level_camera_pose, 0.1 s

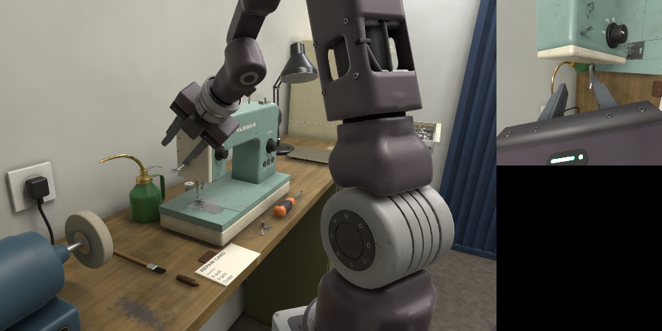R -135 185 662, -52 66 54, 74 66 -11, 46. Camera 406, 1 31 95, 100 -3 0
R466546415448566554574566489046

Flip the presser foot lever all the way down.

R458547418451565559577563494046
